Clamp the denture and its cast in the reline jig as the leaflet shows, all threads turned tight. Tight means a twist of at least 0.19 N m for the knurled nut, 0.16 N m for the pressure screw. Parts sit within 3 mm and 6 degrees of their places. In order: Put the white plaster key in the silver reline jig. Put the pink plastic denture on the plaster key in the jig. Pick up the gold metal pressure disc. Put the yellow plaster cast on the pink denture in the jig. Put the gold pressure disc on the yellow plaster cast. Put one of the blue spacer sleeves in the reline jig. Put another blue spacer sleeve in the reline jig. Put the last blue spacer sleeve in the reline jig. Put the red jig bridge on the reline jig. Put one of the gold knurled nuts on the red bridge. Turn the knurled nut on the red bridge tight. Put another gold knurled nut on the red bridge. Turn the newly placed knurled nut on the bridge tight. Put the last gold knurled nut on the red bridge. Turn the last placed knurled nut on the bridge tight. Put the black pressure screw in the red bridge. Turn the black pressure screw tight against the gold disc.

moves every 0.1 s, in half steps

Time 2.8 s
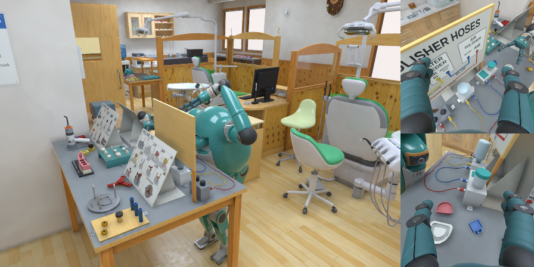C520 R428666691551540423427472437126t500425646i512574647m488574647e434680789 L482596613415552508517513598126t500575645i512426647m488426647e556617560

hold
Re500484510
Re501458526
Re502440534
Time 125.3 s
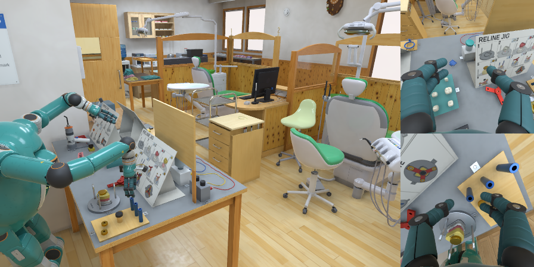C520 R418676535499600500495500400048t500467645i512532646m488531646e370623479 L373622647580557516523495403073t500546645i512455647m488456647e287604700

hold
R495510497t500507500i500493500m500493500
R491524496502500498500t500501500i500499500m500499500
R491536496t500505500i500496500m500496500
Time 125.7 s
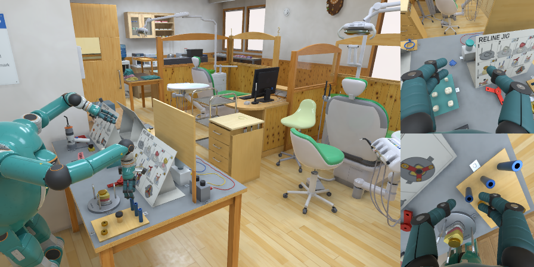C520 R417679534500600500495500400041t500470645i512529646m488528646e369624478 L373622647580557516523495403073t500546645i512455647m488456647e287604700

R495540497t500504500i500495500m500496500
R498534498i500495500
R500522500t500504500i500495500m500496500
R500510502t500500501i500500501m500501500
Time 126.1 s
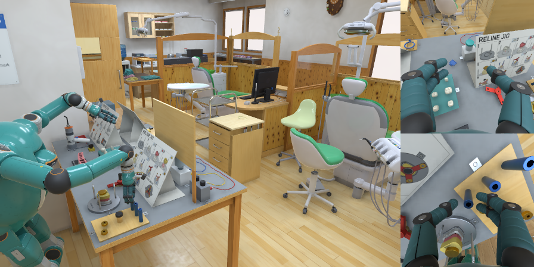C520 R417685534500600500495500400032t500474645i512524646m488524646e368627477 L373622647580557516524495403073t500546645i512455647m488456647e287604700

Rt500505499i500497499m500497499
Rt500502500i500498500m500498500
Rt500504499i500496499
Rt500503501i500497501m500498501
Rt500504501i500496501m500497501
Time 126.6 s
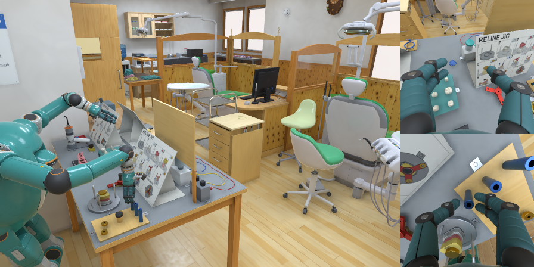C520 R417686534500600500495500400026t500478645i512521647m488522646e368628477 L373622647580557516524495403073t500546645i512455647m488456647e287604700

Rt500504501i500496501m500496501
Rt500505500i500494500m500495500
Rt500506500i500494500m500494500
Rt500506500i500494500m500494500
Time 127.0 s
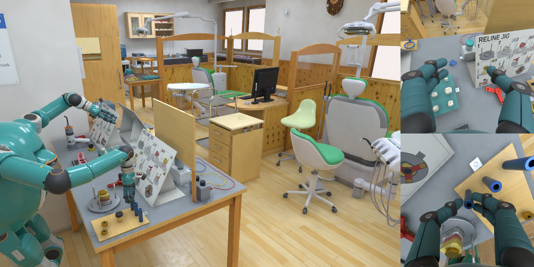C520 R417686534500600500495500400014t500484646i512515647m488517647e368628477 L373622647580557516524495403073t500546645i512455647m488456647e287604700

Rt500505500i500494500m500495500
Rt500504500m500494500
Rt500504499i500497499m500497499
Rt500509496i500493497m500494497
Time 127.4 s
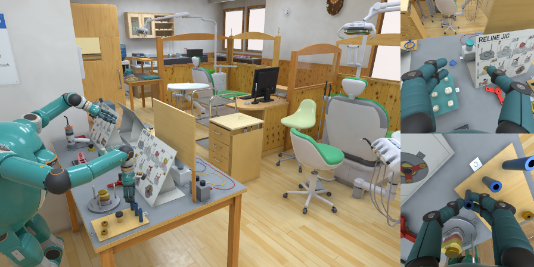C520 R417686534500600500495500400008t500487646i512512647m488513647e368628477 L373622647580557516524495403073t500546645i512455647m488456647e287604700

R500498500t500514493i500490495m500491495
R500480500t500512494i500492496m500492496
R500458500t500513494i500490496m500490496
R496430501500496500500t500514494i500489496m500488496
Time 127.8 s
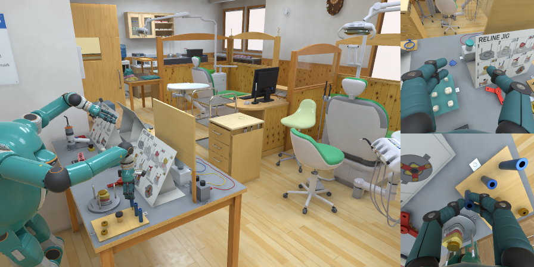C520 R417680534500600501495501400006t500489645i512511646m488513646e368626477 L373622647580557516523495403073t500546645i512455647m488456647e287604700

R490408502500490500500
R475396509500468500500e500446498
R456400516498444500500i500488495
R439422523498424498500
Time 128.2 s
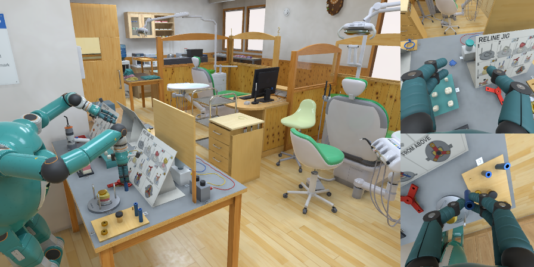C520 R410658537501600501526500403005t500489645i512511647m488513646e368616476 L373622647580557516523495403073t500546645i512455647m488456647e287604700

R428446528498410498500
R426468528498404500500
R426482528498404500500e495480495
R426490528498406498500e495474495
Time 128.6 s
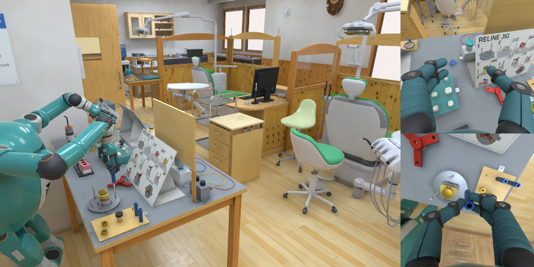C520 R394652543502600501583499444005t500489645i512511647m488513646e367612475 L373622647580557516523495403073t500546645i512455647m488456647e287604700

R426490528498406498500e498484500
R426492528496406499500e503496508
R426490530498406498500
R426494528498404498500t500513494i500489496m500489496
